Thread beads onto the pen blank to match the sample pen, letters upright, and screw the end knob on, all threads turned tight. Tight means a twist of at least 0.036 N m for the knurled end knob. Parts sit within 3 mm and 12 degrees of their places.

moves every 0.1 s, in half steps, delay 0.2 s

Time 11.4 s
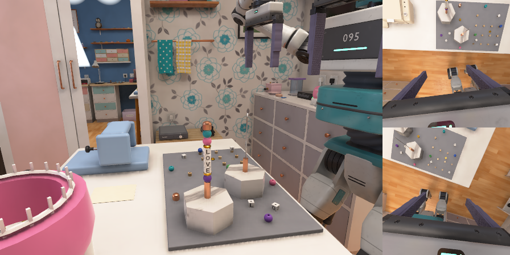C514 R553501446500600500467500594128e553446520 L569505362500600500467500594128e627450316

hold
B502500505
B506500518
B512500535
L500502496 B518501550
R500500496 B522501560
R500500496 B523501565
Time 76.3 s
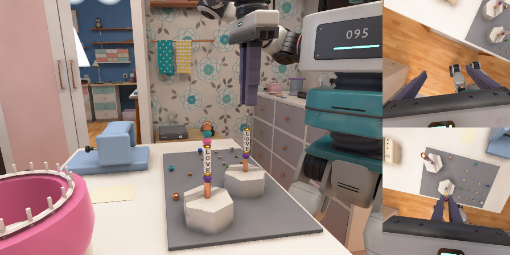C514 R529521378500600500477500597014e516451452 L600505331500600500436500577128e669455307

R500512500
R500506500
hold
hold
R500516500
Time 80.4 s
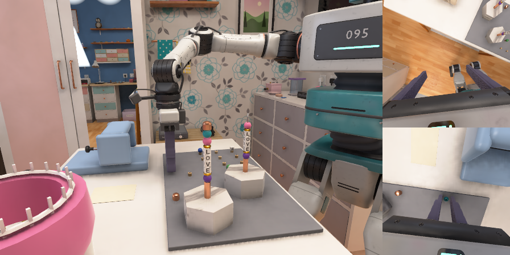C514 R482569405500600500485500599025e506478472 L600505331500600500436500577128e669455307

hold
R500500498500500500488
hold
hold
hold
hold
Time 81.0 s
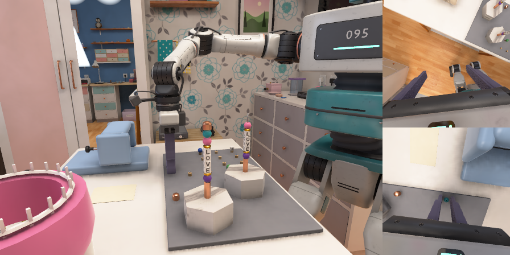C514 R482571405500600500485500599025e506478472 L600505331500600500436500577128e669455307

R500500500500500500497
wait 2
R510478495
R519454491
R533434482e506460500
R546426473502502500500
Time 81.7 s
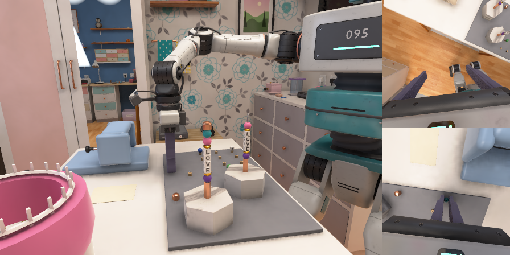C514 R482570405500600500485500599015e506477472 L600505331500600500436500577128e669455307

R554422466
R558424466500500500500
R560428466
R564432464
R566434464
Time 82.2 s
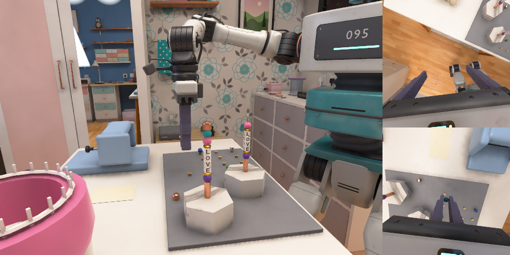C514 R493551398499600500486500599015e508467470 L600505331500600500436500577128e669455307

R566434464
R568434463500498498500e520458463
R568436463
R568438463
R564444466
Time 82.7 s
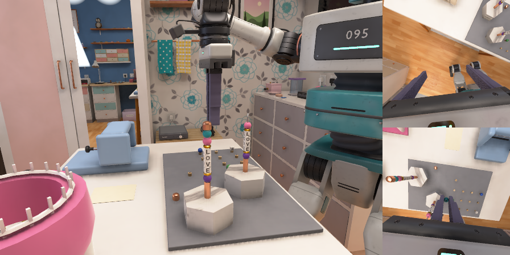C514 R511533388499600500486500599015e511457462 L600505331500600500436500577128e669455307

R552458470
R539472477
R521488489
R506498498500500500500
hold
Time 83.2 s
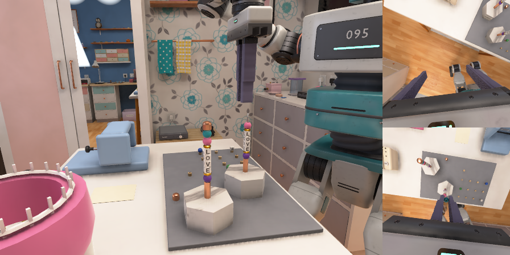C514 R528518378500600500485500599015e517450453 L600505331500600500436500577128e669455307

R498500500
R500502500
R502518498
R502532498
R502534498
R500526500
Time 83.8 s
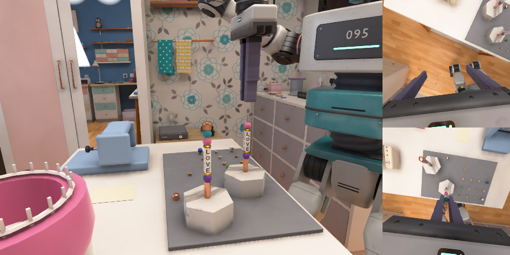C514 R529519378500600500485500599015e517450452 L600505331500600500436500577128e669455307

R500518500
R500512500
R500506500
hold
hold
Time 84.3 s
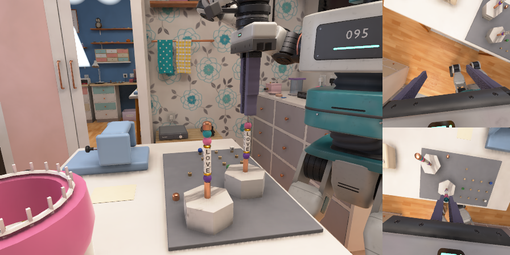C514 R529525377500600500485500599015e516453451 L600505331500600500436500577128e669455307

R498514502e500498500
R496524502
R498520500
R498510500500500500510
hold
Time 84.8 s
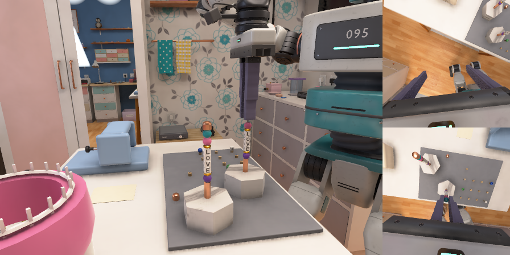C514 R529528378500600500485500599015e515453451 L600505331500600500436500577128e669455307

R500500500
hold
hold
hold
hold
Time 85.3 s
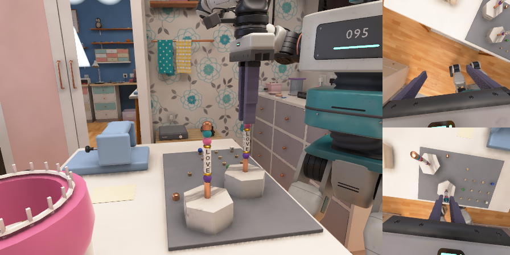C514 R529529378500600500485500599025e515453451 L600505331500600500436500577128e669455307

hold
R484492497
R461484491
R437494484500498500500
R420512479
R412528480
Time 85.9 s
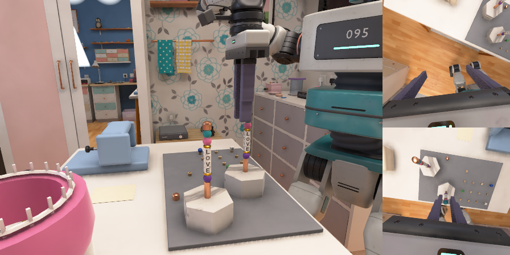C514 R526528377500600500485500599025e515454451 L600505331500600500436500577128e669455307

R416540480
R423554481
R429564483
R437572484
R445576484
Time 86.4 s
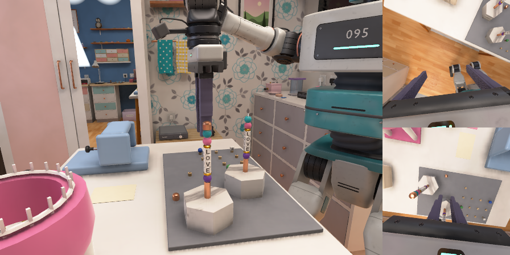C514 R503536372500600500484500599025e513463446 L600505331500600500436500577128e669455307

R455582485500502502500e506544468
R467582486
R483566489
R494548494
R498524498
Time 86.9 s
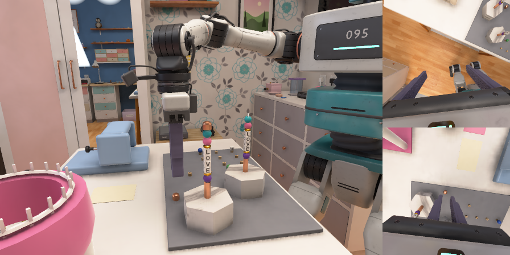C514 R490555369500600501485499599025e514476437 L600505331500600500436500577128e669455307

R500508500
hold
hold
R500514498
R500528498
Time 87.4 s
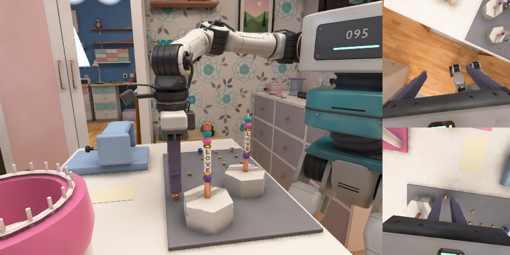C514 R488564368500600501485499599025e514480436 L600505331500600500436500577128e669455307

R500532500
R500524500
R500516500
R500510500
R500506500
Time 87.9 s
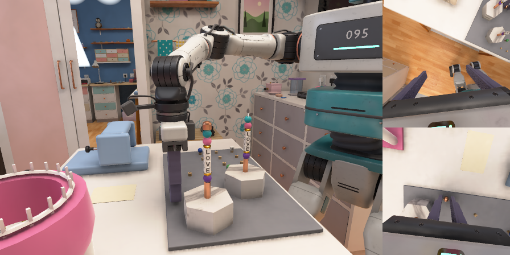C514 R488569367500600501485499599025e514483435 L600505331500600500436500577128e669455307

hold
hold
R500500500500500500488
hold
hold
hold
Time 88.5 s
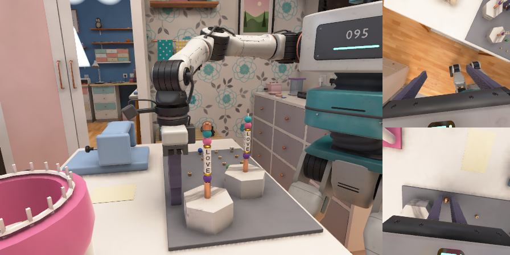C514 R488571367500600500485500599025e514484435 L600505331500600500436500577128e669455307

hold
hold
R496476504500500500497
R495448508500496500500
R497422514498484498500
R505410518500470498500
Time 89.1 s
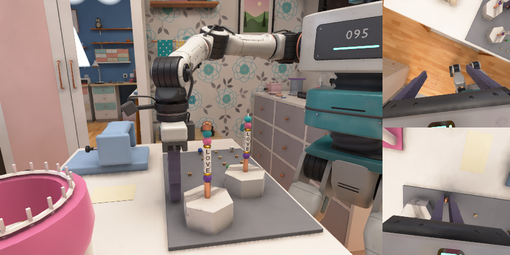C514 R488569368499600501485499599015e514483435 L600505331500600500436500577128e669455307

R519404519500454500500
R537408516502442500500
R551414515502434500500e502448526
R561422512502430500500e504452524
R567426510500430498500e503462522
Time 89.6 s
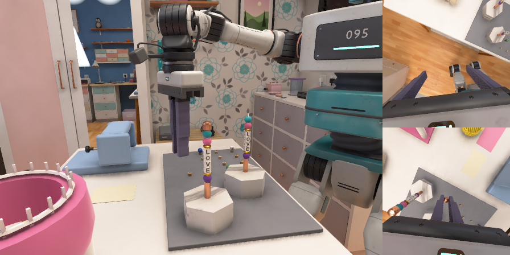C514 R492545372499600500453500588015e512470444 L600505331500600500436500577128e669455307

R571428509500430498500e505466518
R573432511502430500500e509466513
R577436513502432500500
R579448513502438498500
R577460515502448498500
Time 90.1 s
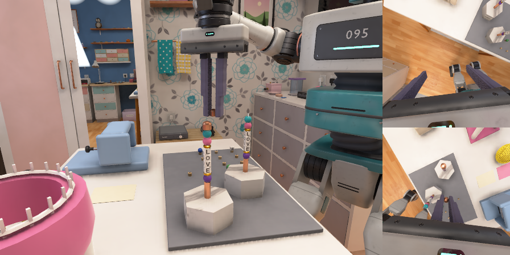C514 R512523375499600500406499534015e513459450 L600505331500600500436500577128e669455307

R563484514502466500500
R547502511500484500500
R524506506500494498500
R506502502
hold
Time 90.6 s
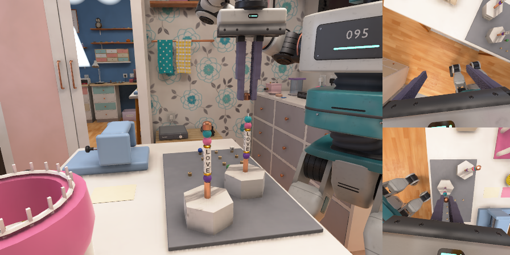C514 R529517378499600500400499500015e515455451 L600505331500600500436500577128e669455307

hold
R502518498
R504532498
R502534498e498506498
R500524498
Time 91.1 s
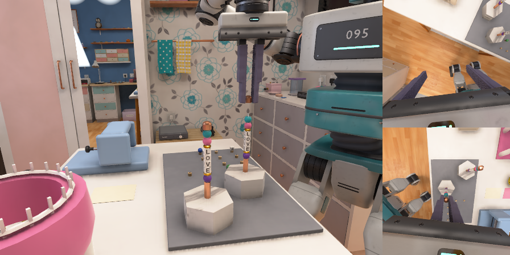C514 R529520378500600500400500500015e514455451 L600505331500600500436500577128e669455307

R500516500
R500512500
R500506500
R500502500
hold
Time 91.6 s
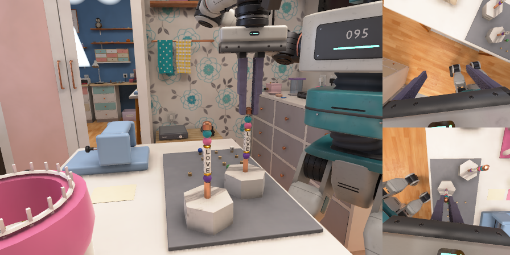C514 R529525378500600500400500500015e514457451 L600505331500600500436500577128e669455307

hold
R500500500500546500500
R500502500500592500500
R500502502500610500500e508480503
R498502502500612498500
R498502500500612498500
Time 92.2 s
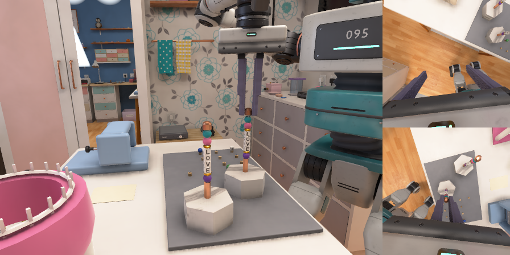C514 R529525378500600500403500523015e514456451 L600505331500600500436500577128e669455307

R498502500500612500500e510478499
R500502500500610500500
R498502500500610500500
R498502502500612500500e514476499
R498502500500612500500
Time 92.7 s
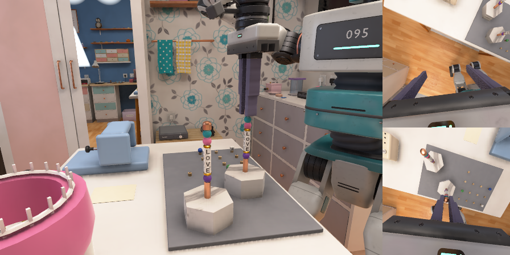C514 R529525378500600500481500598015e516450451 L600505331500600500436500577128e669455307

R500502500500610500500e518472499
R500502500500610500500
R500502500500612500500
R500502500500612500500e522472497
R498504500500610500500
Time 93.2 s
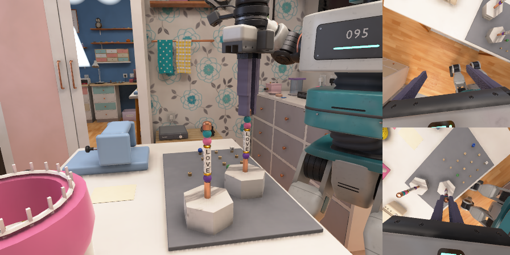C514 R529525378500600500568500573015e521444451 L600505331500600500436500577128e669455307

R500504500500610500500
R500504500500612500500
R500504500500612500500e510490497
R500504500500610500500e498502500
R498504500500610500500e496504500
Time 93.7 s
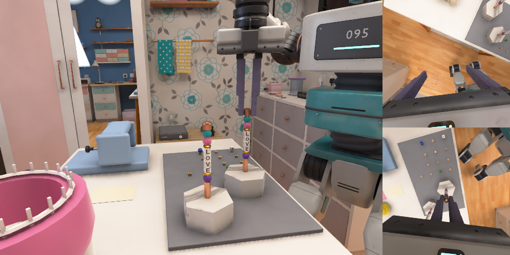C514 R529526378500600500594500467015e526437450 L600505331500600500436500577128e669455307

R500504500500610500500e502498498
R500504500500612500500e502500498
R500504500502612500500e498504498
R498504500502610500500e500500498
R500504500500610500500e500500500
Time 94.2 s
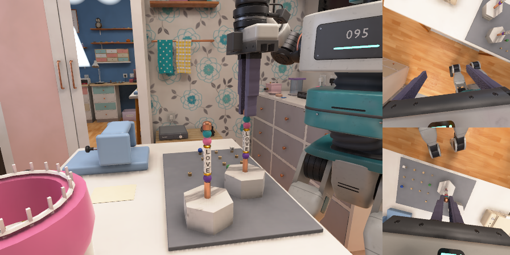C514 R529526378500600499519499402015e527436450 L600505331500600500436500577128e669455307

R500504502500612500500
R500504502500612500500
R500504500502602500509
R500504500502564500500
hold
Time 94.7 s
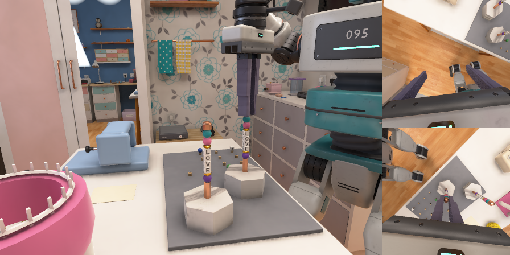C514 R529526378500600499424500435015e529434449 L600505331500600500436500577128e669455307

hold
R500502500500500500500
hold
hold
hold
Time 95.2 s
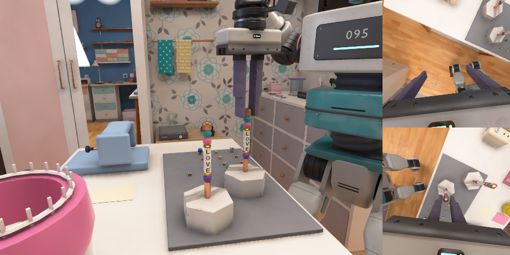C514 R529526378500600500409500459024e532432448 L600505331500600500436500577128e669455307

hold
R502500500500452500500
R502500500500406500500
R500500500500390500500
R500498500500390500500
R500498500500390500500
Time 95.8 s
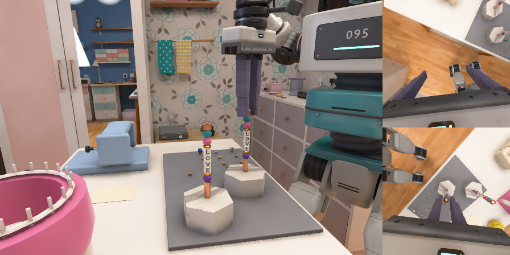C514 R529526378500600500428500430024e529435449 L600505331500600500436500577128e669455307

R500498500500388500500
R498498500500388500500
R500500500500390500500
R500500500500390500500
R500500500500388500500e486520501
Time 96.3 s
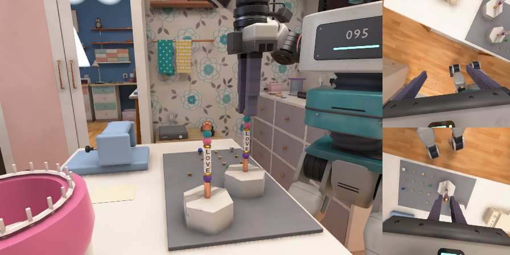C514 R529525378500600500524500403024e521443451 L600505331500600500436500577128e669455307

R500500500500388500500
R502500500500390500500
R500500500500390500500
R500500498500388500500
R500500500500388500500e492518499
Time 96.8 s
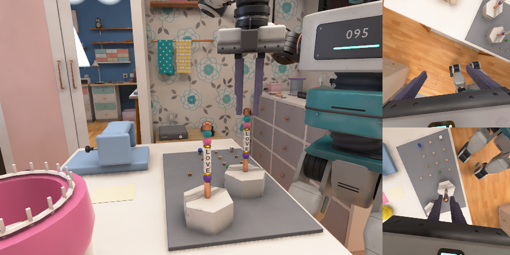C514 R529525378500600500598500482024e517450452 L600505331500600500436500577128e669455307

R500500500500390500500
R500500500500390500500
R500500500502388500500
R500500500502388500500e494516496
R500500500500390500500
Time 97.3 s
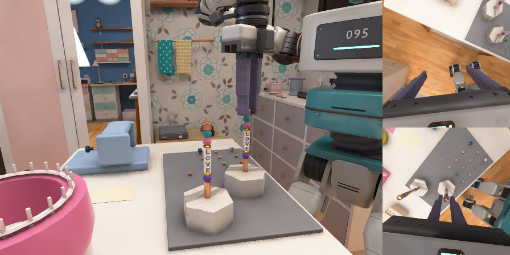C514 R529525378500600500565500576024e514456452 L600505331500600500436500577128e669455307

R500500500500390500500
R500500500500388500500
R500500500500388500500e496516496
R500500500500390500500
R500500500502390500500
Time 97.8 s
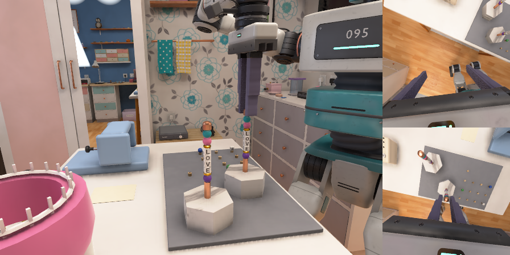C514 R529525378500600500477500597024e512461451 L600505331500600500436500577128e669455307

R500500498500388500500e498510496
R500502500500388500500
R500500500500396502500
R500500500500436502500
R502500500500476500500
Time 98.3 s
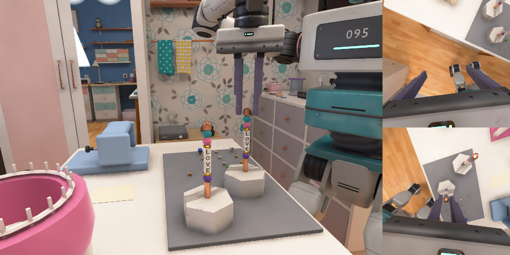C514 R529525378500600500402500519024e511465451 L600505331500600500436500577128e669455307

hold
R500500500500500500489
hold
hold
hold
R500500500500508500496
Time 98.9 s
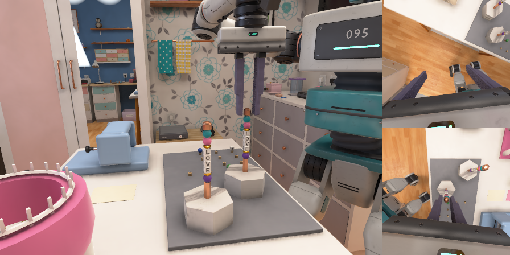C514 R529525378500600500400500500024e511466450 L600505331500600500436500577128e669455307

R500500500500548500500
R500500500500588500500e504486502
R500500500500606500500
R500500500500610500500
R500500500500612500500e504482504
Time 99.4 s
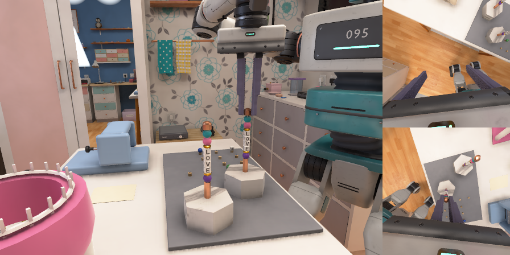C514 R529525378500600500406500533015e511465450 L600505331500600500436500577128e669455307

R500500500500612500500
R500500500500612500500
R500500500500612500500
R500500500498610500500e506480506
R500500500498610500500
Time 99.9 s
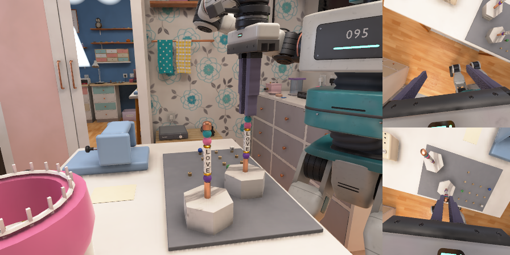C514 R529525378500600500482500598015e512461451 L600505331500600500436500577128e669455307

R500500502500612500500
R500500500500612500500e508480501
R500500500500612500500
R500502500500610500500
R500502500500610500500e510476501
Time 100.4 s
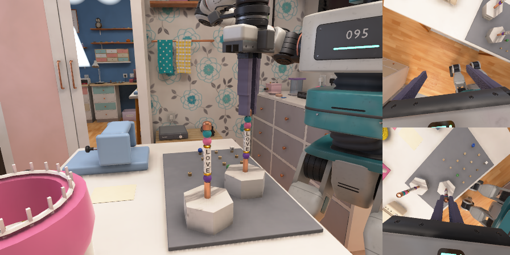C514 R529525378500600500576500565015e514455451 L600505331500600500436500577128e669455307

R500502500500612500500
R500502500500612500500
R500502500500610500500
R500502500500610500500e516474501
R500502500500612500500
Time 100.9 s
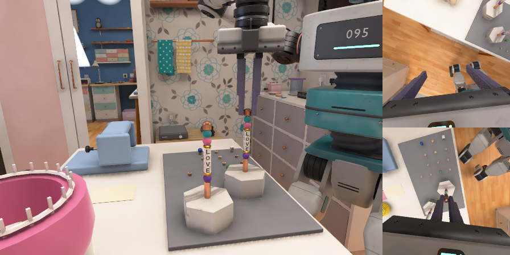C514 R529525378500600500594500467015e517450451 L600505331500600500436500577128e669455307

R500502500500612502500
R498502500500610502500
R498502500500610500500
R500502500500612500500e524470494
R500502500500612500500
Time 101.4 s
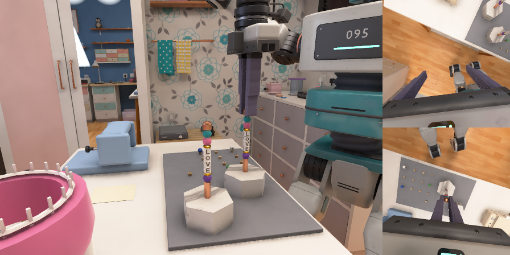C514 R529525378500600500519500402015e521443451 L600505331500600500436500577128e669455307

R500502502500610500500
R500502502500610500500
R498502500500604500510
R500502500502566500509
hold
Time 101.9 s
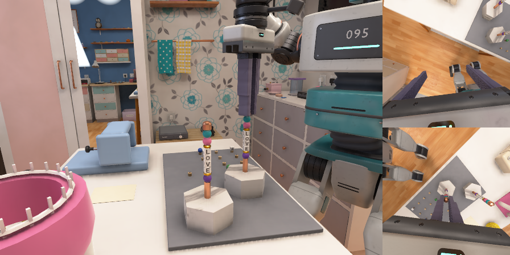C514 R529525378500600499425500434015e528435450 L600505331500600500436500577128e669455307

R500502500500502500500
hold
hold
R500498500
hold
